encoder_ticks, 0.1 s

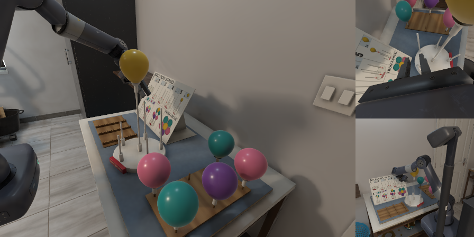R joints -27 42 70 -45 76 102, 588 104 1107, 29 -62 -73, -87 -48 6, 26. Torso joints 578. Base. Camera 321 -548 1340, 50 74 -45, 84 -54 5
1735,2525,2843,1541,2910,3205,26,578,0,0,2048

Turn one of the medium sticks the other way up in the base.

1691,2525,2882,1525,2894,3266,26,578,0,0,2048
